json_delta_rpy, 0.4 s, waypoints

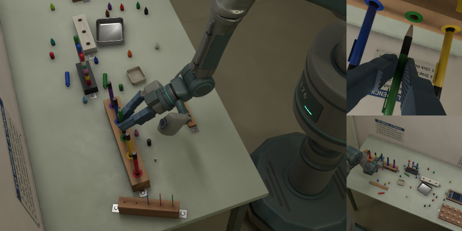R 733 -7 129, 89 9 -44, -10 99 0, 12. Base. Camera 755 701 1217, -13 -54 -83, -97 24 -1

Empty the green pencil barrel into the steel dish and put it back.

{"arm": {"position": {"x": 0.1, "y": 0.1, "z": 5.4}, "rotation": {"roll": 0.0, "pitch": -0.1, "yaw": 0.0}, "grip": 0.00}, "base": {"forward": 0.1, "left": -0.1, "turn_left": 0.0}}
